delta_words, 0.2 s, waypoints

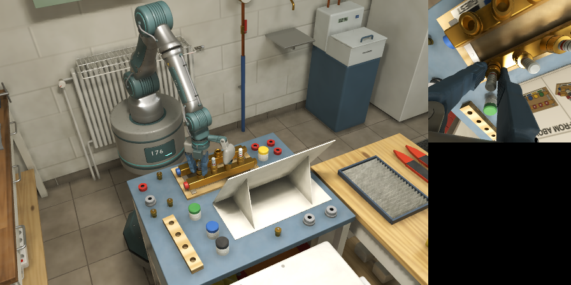R -93 1020 1097, 0 100 1, 96 0 -29, 26. Base. Camera 1973, -3 63 78, 100 5 0

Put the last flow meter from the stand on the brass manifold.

R left 5 down 1 near 3 cw 29 tipleft 1 close 11 B500500500
